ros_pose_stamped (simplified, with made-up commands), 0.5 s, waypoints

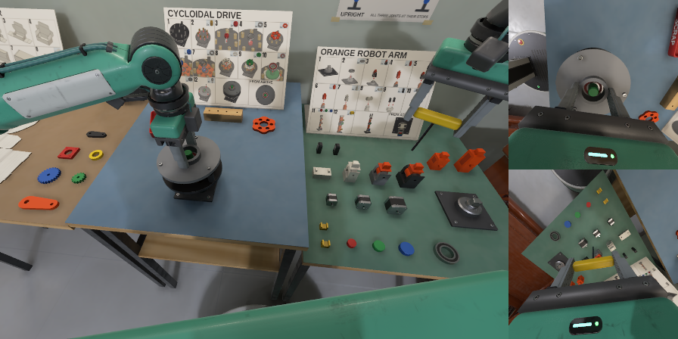R 408 -376 237, 1 1 -100, 67 74 1, 71. L 501 90 126, 0 0 -100, 97 -23 0, 55. Base. Camera 131 -12 491, 63 -9 -77, -14 -99 0
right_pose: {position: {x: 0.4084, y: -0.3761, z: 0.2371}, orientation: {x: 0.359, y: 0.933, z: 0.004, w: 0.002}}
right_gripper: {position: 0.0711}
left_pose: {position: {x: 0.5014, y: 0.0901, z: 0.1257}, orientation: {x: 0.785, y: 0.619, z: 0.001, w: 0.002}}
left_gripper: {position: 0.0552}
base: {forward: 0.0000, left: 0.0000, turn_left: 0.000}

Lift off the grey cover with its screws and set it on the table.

right_pose: {position: {x: 0.4083, y: -0.3761, z: 0.2373}, orientation: {x: 0.359, y: 0.933, z: 0.004, w: 0.002}}
right_gripper: {position: 0.0611}
left_pose: {position: {x: 0.5011, y: 0.0900, z: 0.1613}, orientation: {x: 0.786, y: 0.619, z: 0.001, w: 0.002}}
left_gripper: {position: 0.0453}
